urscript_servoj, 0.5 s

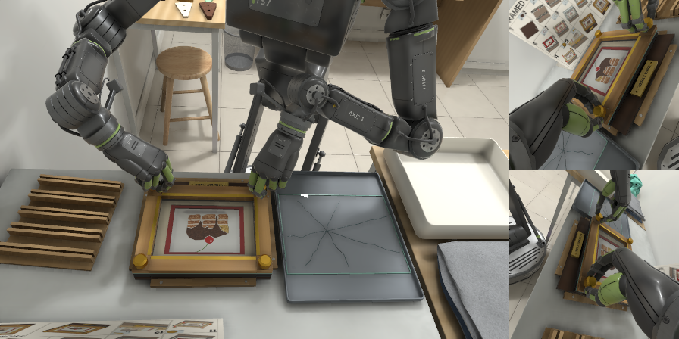R joints 48 33 -51 82 88 -82 -68, 466 -123 867, 0 0 -100, -22 98 0, 16, tips 15 32 124, 24 64 125, 6 62 124, -10 43 56, -22 42 51. L joints 18 29 -49 132 6 -93 50, 366 90 866, 0 -1 -100, -99 13 0, 14, tips 16 -33 124, 24 -65 126, 6 -59 124, -10 -43 56, -22 -42 51. Torso joints 458. Base. Camera 828 210 1452, -64 -20 -75, -39 92 9
servoj([0.8399, 0.5703, -0.8852, 1.4355, 1.5423, -1.4318, -1.1815]) # right
rq_move(212) # right
set_thumb([0.015, 0.032, 0.124]) # right
set_index([0.024, 0.064, 0.125]) # right
set_middle([0.006, 0.062, 0.124]) # right
set_ring([-0.010, 0.043, 0.056]) # right
set_little([-0.022, 0.042, 0.051]) # right
servoj([0.3094, 0.5127, -0.8627, 2.2957, 0.0992, -1.6230, 0.8753]) # left
rq_move(218) # left
set_thumb([0.016, -0.033, 0.124]) # left
set_index([0.024, -0.065, 0.126]) # left
set_middle([0.006, -0.059, 0.124]) # left
set_ring([-0.010, -0.043, 0.056]) # left
set_little([-0.022, -0.042, 0.051]) # left
set_torso([0.458])
set_base([0.000, 0.000, 0.0000])

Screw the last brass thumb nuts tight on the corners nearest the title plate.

servoj([0.8295, 0.5676, -0.8876, 1.4235, 1.5372, -1.4216, -1.1972]) # right
rq_move(252) # right
set_thumb([0.016, 0.047, 0.119]) # right
set_index([0.023, 0.056, 0.123]) # right
set_middle([0.006, 0.057, 0.122]) # right
set_ring([-0.011, 0.043, 0.056]) # right
set_little([-0.021, 0.041, 0.052]) # right
servoj([0.2957, 0.5195, -0.8627, 2.2845, 0.0919, -1.5987, 0.8806]) # left
rq_move(254) # left
set_thumb([0.017, -0.045, 0.120]) # left
set_index([0.022, -0.052, 0.122]) # left
set_middle([0.006, -0.058, 0.123]) # left
set_ring([-0.011, -0.043, 0.055]) # left
